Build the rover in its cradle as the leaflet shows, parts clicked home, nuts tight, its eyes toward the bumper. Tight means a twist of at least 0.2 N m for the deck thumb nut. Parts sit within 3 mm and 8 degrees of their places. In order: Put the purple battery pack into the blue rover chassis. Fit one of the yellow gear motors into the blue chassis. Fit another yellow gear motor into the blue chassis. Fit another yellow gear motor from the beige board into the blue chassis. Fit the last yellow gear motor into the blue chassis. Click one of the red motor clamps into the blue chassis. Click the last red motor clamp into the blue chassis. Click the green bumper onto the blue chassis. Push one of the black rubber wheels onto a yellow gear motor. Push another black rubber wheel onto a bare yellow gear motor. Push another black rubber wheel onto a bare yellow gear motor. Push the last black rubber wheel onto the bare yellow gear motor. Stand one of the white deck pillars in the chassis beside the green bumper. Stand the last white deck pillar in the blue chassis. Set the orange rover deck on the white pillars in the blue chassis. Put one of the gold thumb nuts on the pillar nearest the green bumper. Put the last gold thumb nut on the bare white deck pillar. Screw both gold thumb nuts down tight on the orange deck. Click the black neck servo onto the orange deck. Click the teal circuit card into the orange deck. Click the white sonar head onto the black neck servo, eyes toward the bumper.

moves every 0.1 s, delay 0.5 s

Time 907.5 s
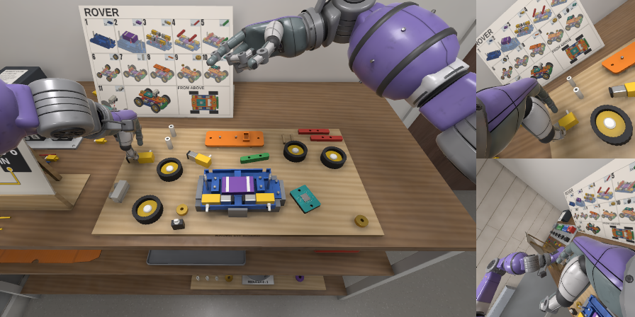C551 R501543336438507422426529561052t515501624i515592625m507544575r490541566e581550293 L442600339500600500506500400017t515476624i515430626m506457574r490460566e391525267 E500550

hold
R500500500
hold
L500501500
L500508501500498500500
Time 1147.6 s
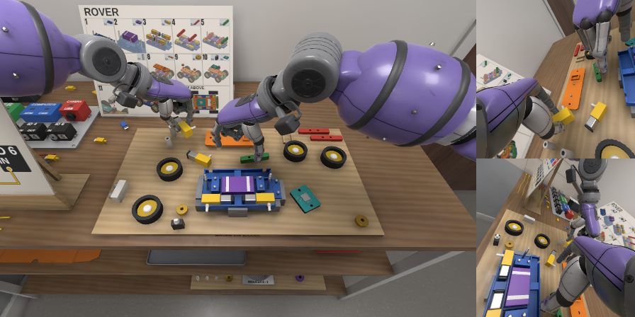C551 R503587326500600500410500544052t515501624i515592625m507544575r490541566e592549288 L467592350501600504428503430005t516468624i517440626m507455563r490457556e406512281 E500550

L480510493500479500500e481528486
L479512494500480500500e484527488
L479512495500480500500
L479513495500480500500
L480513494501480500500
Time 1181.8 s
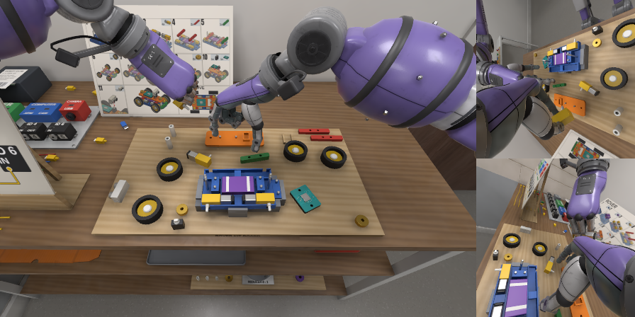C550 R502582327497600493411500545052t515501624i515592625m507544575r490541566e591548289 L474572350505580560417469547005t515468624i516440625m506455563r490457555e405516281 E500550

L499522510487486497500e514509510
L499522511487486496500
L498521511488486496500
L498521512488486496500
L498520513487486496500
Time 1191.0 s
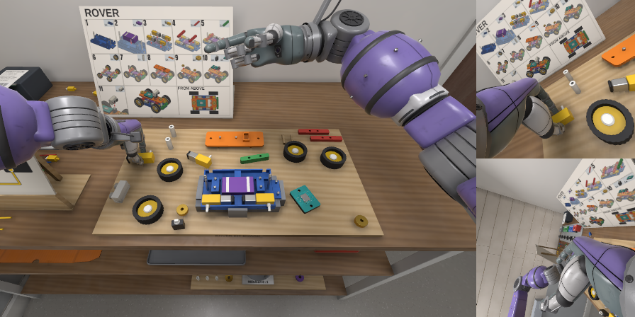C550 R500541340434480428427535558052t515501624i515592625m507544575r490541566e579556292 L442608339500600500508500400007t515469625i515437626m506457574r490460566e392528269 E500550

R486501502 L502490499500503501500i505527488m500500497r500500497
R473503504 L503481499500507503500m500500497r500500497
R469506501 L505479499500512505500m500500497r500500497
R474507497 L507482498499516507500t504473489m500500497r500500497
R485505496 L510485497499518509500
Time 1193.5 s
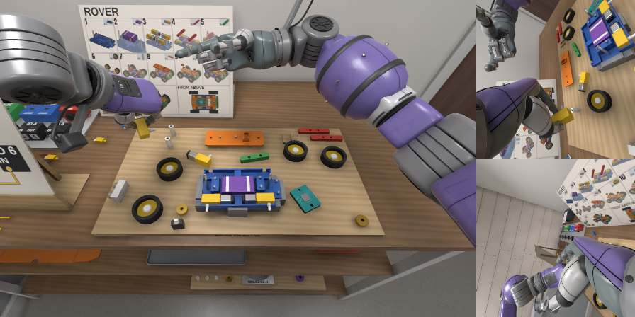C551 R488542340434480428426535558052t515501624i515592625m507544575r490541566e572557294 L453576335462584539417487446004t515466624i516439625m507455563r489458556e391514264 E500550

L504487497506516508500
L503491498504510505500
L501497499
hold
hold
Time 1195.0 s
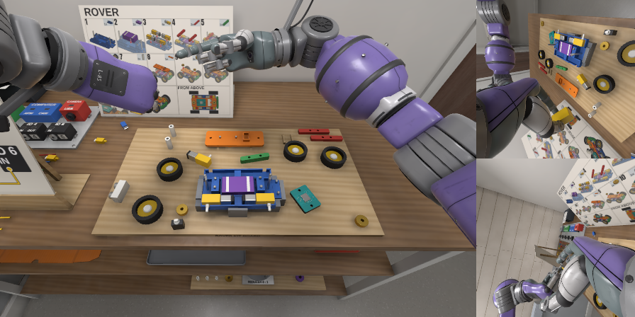C550 R488543340434480428427535558052t515501624i515592625m507544575r490541566e572557294 L459559332478559578407464501004t516466624i516439625m507455563r489457556e387515257 E500550

L503484498506517508500
R500500501 L503485498506517509500
L503485498506517508500
L504485499507517508500
L503486499506517508500e500503502
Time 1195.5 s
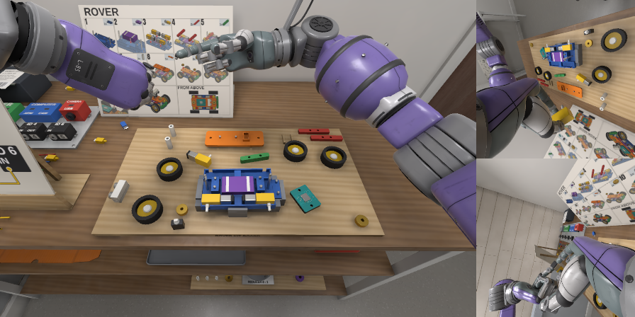C551 R487542340434480428427535558052t515501624i515592625m507544575r490541566e572557294 L461550331498547588418448525004t516466624i516439625m507455563r489457556e385515254 E500550

L503486499506517509500
L503486499506517509500
L504486498507517508500
L504488498507517508500
L505493498508517507500
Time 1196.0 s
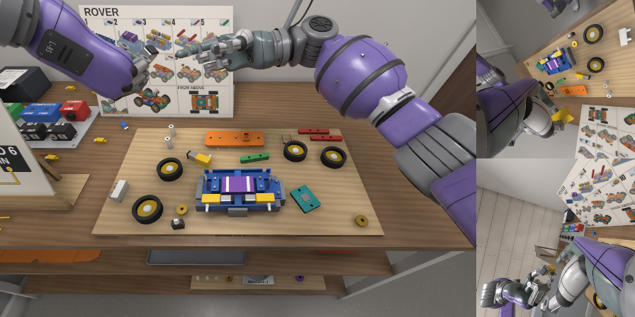C551 R487542340434480428427535558052t515501624i515592625m507544575r490541566e571557294 L464542330519538591438433541004t516466624i516439625m507455563r489457556e385515253 E500550

L507497498508517506500
L508502497509516505500
L509506497510516505500
L510509497510516504500
L511509499510515503500e500504501
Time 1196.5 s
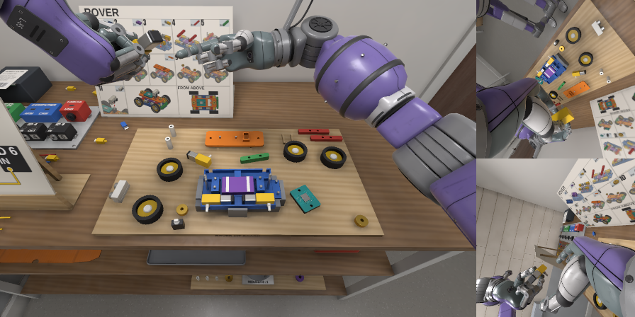C550 R487543340434480428427535558052t515501624i515592625m507544575r490541566e571557294 L467536329542531585463420547004t516466624i516439625m507455563r489457556e386514255 E500550

L513508505507511502500e504498507
L515506510504506502500e508496514
L511504509
hold
hold
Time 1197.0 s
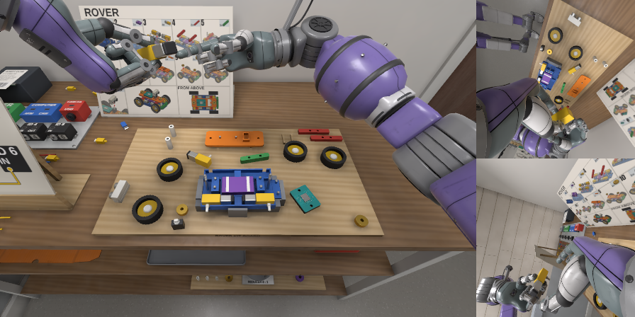C550 R487543340434480428427535558052t515501624i515592625m507544575r490541566e571557294 L472538328561523576481411542004t516466624i516439625m507455563r489457556e385517255 E500550

hold
R504496497505499497500
R508492494511497495500
R509493493515495494500
R507500493517495493500
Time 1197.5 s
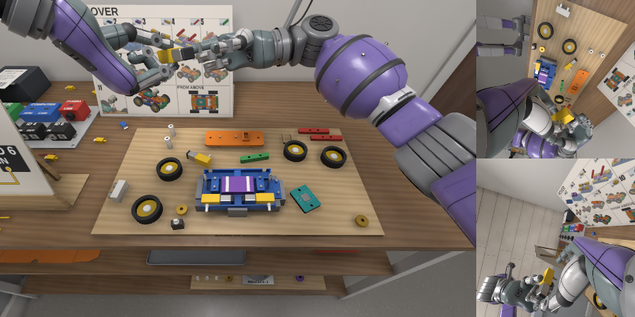C551 R487542340434480428427535558052t515501624i515592625m507544575r490541566e571557294 L477540330566520572486409538004t516466624i516439625m507455563r489457556e388515259 E500550

R506506495517495492500
R505511496517495492500 L500499501
R505514496517495492500 L499495506496496499500
R504515495517495492500e504492501 L499491512492491497500
R504515496517495492500e505491500 L499491515489488496500
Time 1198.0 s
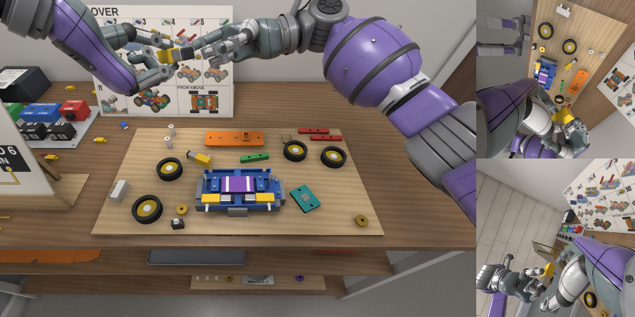C550 R491541337437500423426530560052t515501624i515592625m507544575r490541566e574552295 L477540330566520572486409538004t516466624i516439625m507455563r489457556e388515259 E500550

R503516496518495492500 L499495515487487496500
R503517496518495492500 L498503513487486496500
R503516495517495492500 L499511511487486497500
R504516495517495492500 L500517509487485497500
R504516495517495493500 L500519508487485496500
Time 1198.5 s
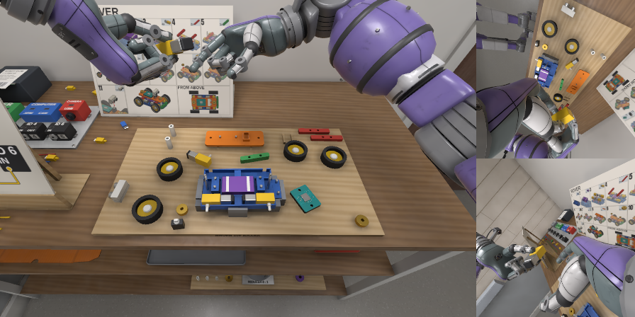C551 R493549335446532422424522562052t515501624i515592625m507544575r490541566e575548296 L476538335560525576479413545004t516466624i516439625m507455563r489457556e390513262 E500550

R503516495517495493500 L500521507487486496500
R503516494517495492500 L500521508487486496500
R503516495517495492500 L500521508487486496500e508498509
R503517495517495492500e511496496 L500521508487486496500
R503517494517495492500 L500521507488486496500
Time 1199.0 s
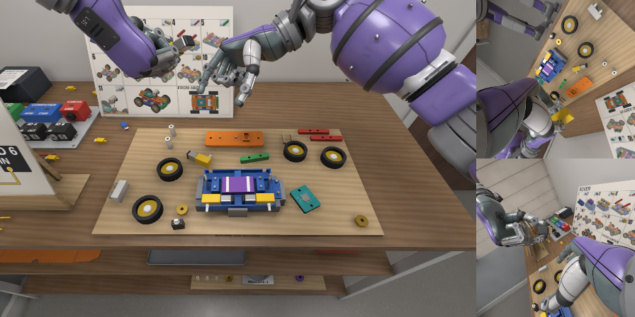C551 R496559333459562433421513560052t515501624i515592625m507544575r490541566e579547295 L475544340541541581460428556004t516466624i516439625m507455563r489457556e394512268 E500550

R504516494518495492500 L500522508487486496500
R503517493517495493500 L500522508487487496500
R504517493517495493500 L500521508488487497500
R504518492517495492500 L500521508487486497500
R505517493517495492500 L500520509487486496500
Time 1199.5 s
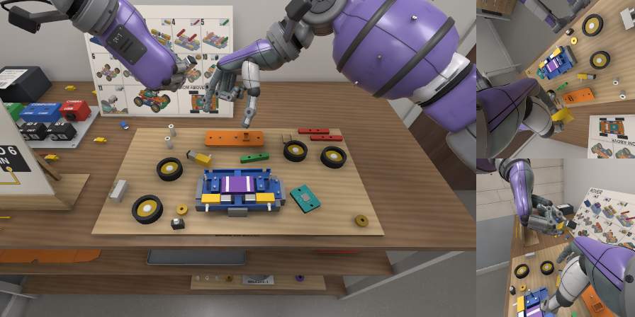C551 R498569331475585453417506556052t515501624i515592625m507544575r490541566e584546293 L475556345524557578441445559004t516466624i516439625m507455563r489457556e398512273 E500550

R505517493516495492500 L500521509487486496500
R505517493516495493500 L499522509488486496500
R504518493512496495500 L499522509488486496500e510506510
R503518495509497496500 L499522509487486496500e511507511
R501513498 L500521509487486496500e512508511
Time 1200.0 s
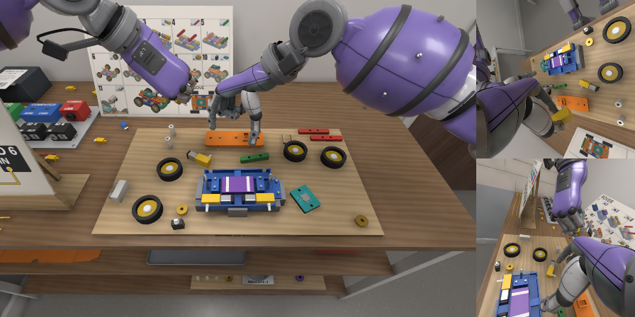C550 R500577328489597478413502550052t515501624i515592625m507544575r490541566e588546291 L474567348512572568425461554004t516466624i516439625m507455563r489457556e401514277 E500550

L499522509487486496500
L498522510487486497500
L499521510487486496500
L499522511488486496500i505528487
L499522511488486496500
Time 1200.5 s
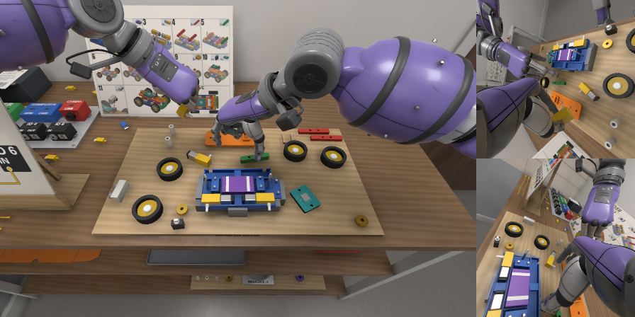C550 R503587326500600500410500544052t515501624i515592625m507544575r490541566e592549288 L473578352502586551411479540004t516466624i516439625m507455563r489457556e407519283 E500550

L499520512488486496500
L498520513487486496500
L498521513487486497500e521514510
L498522512488487497500e522515510
L498521509491490497500
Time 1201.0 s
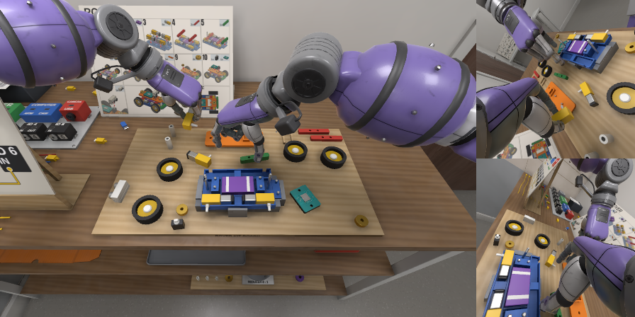C551 R503587326500600500410500544052t515501624i515592625m507544575r490541566e592549288 L473592357498596527402494517004t516467624i515439625m507455563r489457556e415527290 E500550

L498520506494493498500
L499513503
hold
hold
hold
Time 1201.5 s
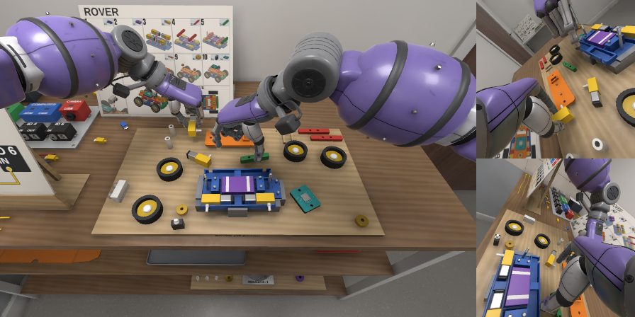C551 R503587326500600500410500544052t515501624i515592625m507544575r490541566e592549288 L472602362501600505400501495004t516467624i515439625m507455563r489457556e425536295 E500550

L502489499500496500500
L504478497500492500500
L507475493500487500500t502473489
L508480490500483500500e479473491
L506484488500481500500e480470489
L502486487500480499500
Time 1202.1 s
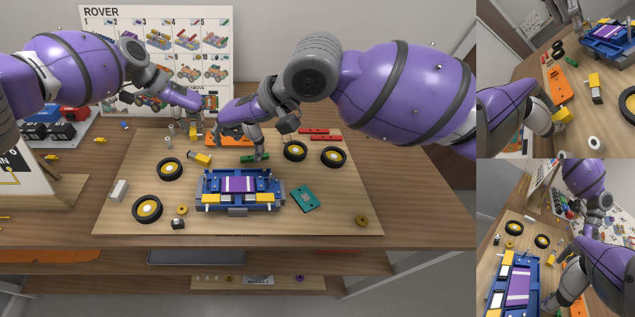C550 R503587326500600500410500544052t515501624i515592625m507544575r490541566e592549288 L471606363502600503400502492004t516467624i515439625m507455563r489457556e427538295 E500550

L495490486500480499500
L489492486500480500500
L485495486499480500500e484477484
L483497485499480499500e484483484
L481498485499480500500e484484483
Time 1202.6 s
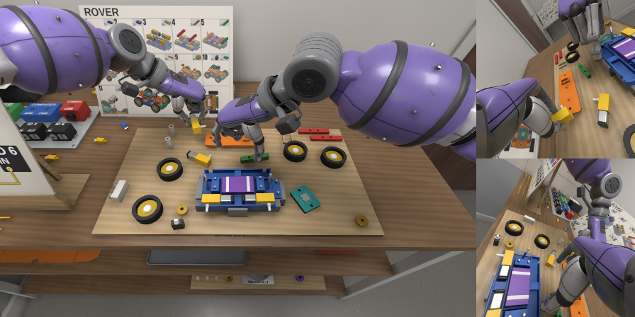C550 R503587326500600500410500544052t515501624i515592625m507544575r490541566e592549288 L475595358500600503407501464004t516467624i515439625m507455563r489457556e415523290 E500550

L481498485499480500500e487484484
L481499487500480500500e485492484
L481503487500480500500e482506485
L481504490500480500500e480515485
L480508491500479500500e480524486
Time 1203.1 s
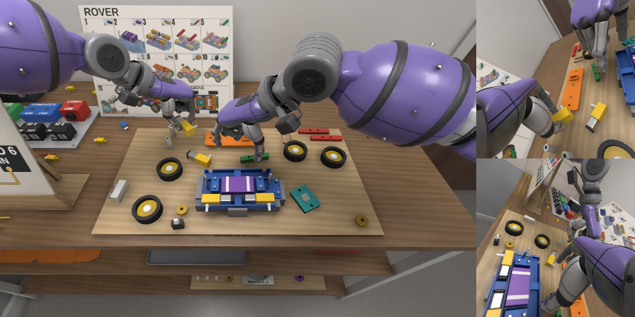C551 R503587326500600500410500544052t515501624i515592625m507544575r490541566e592549287 L468592351500600503425502433004t516467624i515439625m507455563r489457556e407512281 E500550

L479511493500479500500e482527487
L479511495500479500500e485527489
L479512495500480500500
L479513494500480501500
L480513494500480501500
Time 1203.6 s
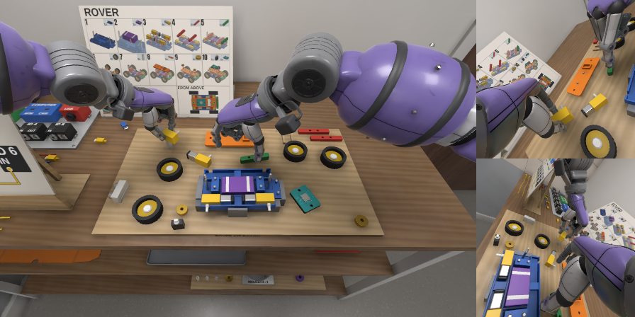C550 R503587326500600500410500544052t515501624i515592625m507544575r490541566e592549288 L458593344499600503453502412004t516467624i515439625m507455563r489457556e397515273 E500550

L481513495500481500500t501473489
L485515496500486500500
L490517497500490500500
L496512499
hold
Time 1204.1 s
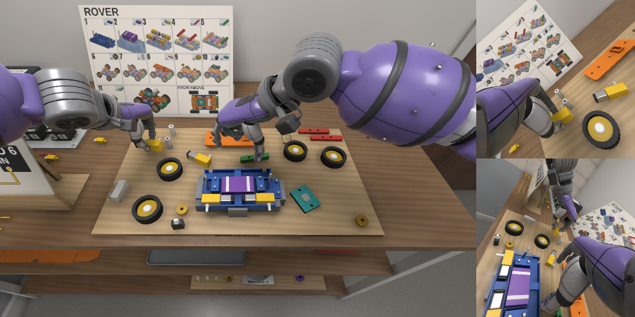C550 R503587326500600500410500544052t515501624i515592625m507544575r490541566e592549288 L447599341498600502489502401004t516467624i515439625m507455563r489457556e392525268 E500550

L500500500
hold
L500500500500499500500
L500501500500497500500
L501503500499496499500
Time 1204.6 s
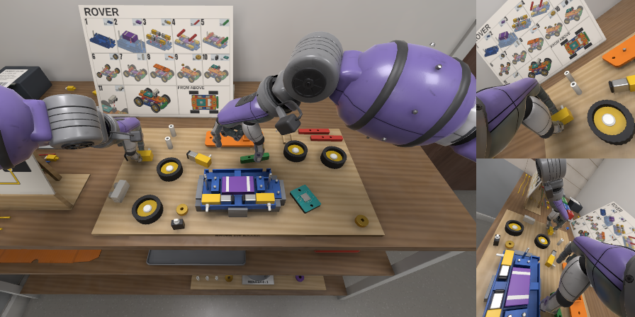C551 R503587326500600500410500544052t515501624i515592625m507544575r490541566e592549288 L441606339498600501508502400004t514467624i515439625m507455563r489457556e392528268 E500550

L501504500499495499500
L501503500499495499500
hold
L500500500
hold
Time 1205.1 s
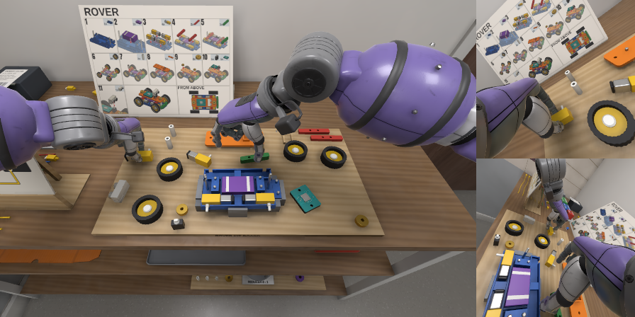C551 R503587326500600500410500544052t515501624i515592625m507544575r490541566e592549288 L442606339498600501511501401004t514467624i515439625m507455563r489457556e392529269 E500550

hold
R500494502495502502500 Lt502486496i503515495
R500488505489503505500 Lt501500500i500501500
R500484507486504507500 Lt500501500i500499500
R500483508484505507500 Lt500501500i499498500
R500481508483505507500e494494505 L500499500t500501499i500498499
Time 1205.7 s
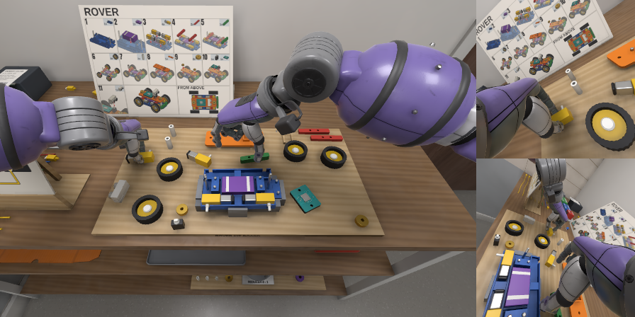C551 R503587326500600500410500544052t515501624i515592625m507544575r490541566e592549288 L442607339499600500516500401004t514467624i515439625m507455563r489457556e393529270 E500550

R500481507483505508500e494494505 Lt500502500i500498500
R500481507483505508500 L500498500t500507500i500494500m500501504r500502504
R500482506483505508500 L500497500t501505500i500495500r500501505
R500483506483505508500 L500494500i500497500m500501508r500501505
R501483506483505507500 L500491500500501500500m500501507r501501505e499494498
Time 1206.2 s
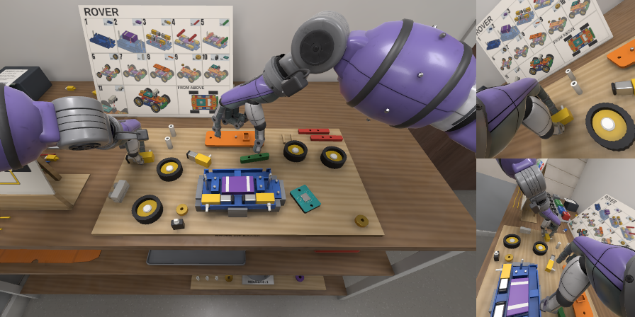C551 R502579329489596476413502550052t515501624i515592625m507544575r490541566e590547289 L442607339499600500516500401009t514469625i515436625m507455563r489457556e393529270 E500550

R501483506483505507500 L500489500m499500506r501501504e498493497
R501483506483505507500 L500489500500502499500t500501500m500500502r501501504e498492497
R500484505483505508500 L499491499m500499502e497495496
R500482505483505508500 L499491500
R501482505483505508500
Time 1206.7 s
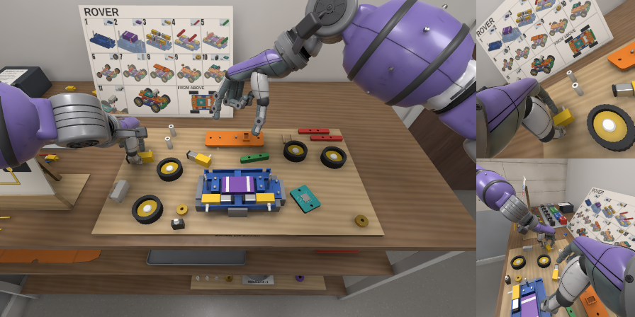C551 R502569331473582450418507556052t515501624i515592625m507544575r490541566e586547292 L442605339499600500515500401016t515475624i515431625m507457570r490458562e392528269 E500550

R500484504483505507500
R500484505483505507500
R500484505484505507500
R500484504483505508500
R500484504483505508500
